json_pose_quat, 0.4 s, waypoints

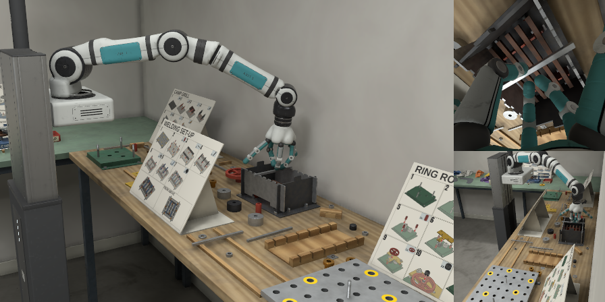R 656 -372 127, -3 11 -99, 4 -99 -11, 16, tips 0 -17 147, 113 -37 129, 9 13 146, -9 12 147, -112 -37 129. Base. Camera -389 -1731 654, 50 82 -27, 85 -52 1
{"arm": {"position": [0.656, -0.372, 0.127], "rotation": [0.053, -0.998, -0.019, 0.016], "gripper": 0.016, "thumb": [0.000, -0.017, 0.147], "index": [0.113, -0.037, 0.129], "middle": [0.009, 0.013, 0.146], "ring": [-0.009, 0.012, 0.147], "little": [-0.112, -0.037, 0.129]}, "base": [0.000, 0.000, 0.000]}

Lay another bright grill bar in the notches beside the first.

{"arm": {"position": [0.655, -0.375, 0.146], "thumb": [0.000, -0.016, 0.147], "middle": [0.010, 0.013, 0.147], "ring": [-0.010, 0.013, 0.147]}}
